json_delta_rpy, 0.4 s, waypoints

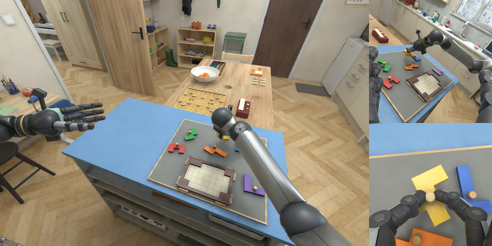R 737 -21 952, 60 -13 -79, -15 -99 6, 7, tips 0 -14 144, 23 99 132, 0 11 146, -23 99 132. L 422 383 1195, 52 -85 -7, -78 -51 35, 126, tips 0 76 145, 23 -74 147, 0 -74 147, -23 -74 147. Camera 136 25 1493, 73 20 -65, 26 -96 0

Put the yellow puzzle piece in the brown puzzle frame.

{"right": {"position": {"x": -33.5, "y": 9.7, "z": 1.8}, "rotation": {"roll": 0.2, "pitch": 0.1, "yaw": 25.1}, "grip": 0.00, "thumb": {"thumb_x": 0.0, "thumb_y": 19.0, "thumb_z": -9.3}, "index": {"index_x": 0.0, "index_y": 4.2, "index_z": -3.6}, "middle": {"middle_x": 0.0, "middle_y": -29.2, "middle_z": -17.1}, "ring": {"ring_x": 0.0, "ring_y": 4.2, "ring_z": -3.6}}, "left": {"position": {"x": 0.2, "y": 0.2, "z": -0.1}, "rotation": {"roll": 0.1, "pitch": -0.1, "yaw": 0.0}}}
